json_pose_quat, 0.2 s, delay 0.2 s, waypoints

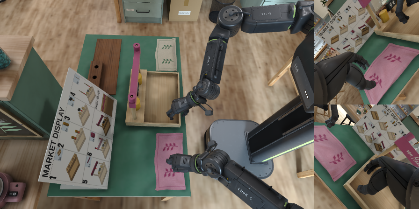R 549 56 855, 0 0 -100, 98 22 0, 40, tips 12 13 104, 20 65 105, 5 66 105, -8 34 55, -18 33 50. L 549 263 855, 0 0 -100, -98 20 0, 41, tips 12 -12 105, 20 -65 105, 5 -66 105, -8 -34 55, -18 -33 50. Base. Camera 661 426 1644, -2 -47 -88, -100 -3 4
{"right": {"position": [0.549, 0.056, 0.855], "rotation": [0.001, -0.625, -0.781, 0.002], "gripper": 0.040, "thumb": [0.012, 0.013, 0.104], "index": [0.020, 0.065, 0.105], "middle": [0.005, 0.066, 0.105], "ring": [-0.008, 0.034, 0.055], "little": [-0.018, 0.033, 0.050]}, "left": {"position": [0.549, 0.263, 0.855], "rotation": [0.000, -0.632, 0.775, 0.000], "gripper": 0.041, "thumb": [0.012, -0.012, 0.105], "index": [0.020, -0.065, 0.105], "middle": [0.005, -0.066, 0.105], "ring": [-0.008, -0.034, 0.055], "little": [-0.018, -0.033, 0.050]}, "base": [0.000, 0.000, 0.000]}

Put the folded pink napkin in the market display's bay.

{"right": {"gripper": 0.041, "thumb": [0.013, 0.012, 0.105], "index": [0.020, 0.066, 0.106], "middle": [0.005, 0.066, 0.106], "ring": [-0.008, 0.033, 0.055]}, "left": {"position": [0.549, 0.263, 0.856], "rotation": [0.004, -0.636, 0.772, -0.002], "thumb": [0.013, -0.013, 0.105], "index": [0.020, -0.066, 0.105], "middle": [0.006, -0.066, 0.105], "ring": [-0.008, -0.034, 0.056]}, "base": [-0.002, 0.063, -0.001]}
